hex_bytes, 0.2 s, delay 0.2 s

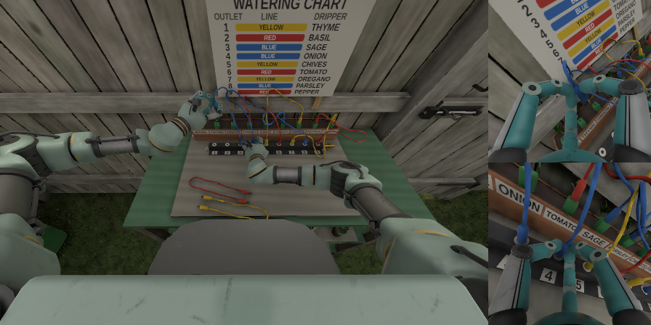R 55 563 552, 2 29 96, 100 -1 -2, 5, tips 0 -21 145, 6 1 146, -3 2 146. L -113 338 536, 52 -1 85, 85 3 -52, 7, tips 0 25 131, 5 1 132, -5 1 132. Base. Head 0 53. Camera 633, 0 80 60, 100 0 0

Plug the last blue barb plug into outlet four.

82F7F67FA800800800AEC800800800800800800800800800800800800800800800E03800800800800800800800800800800800800800800
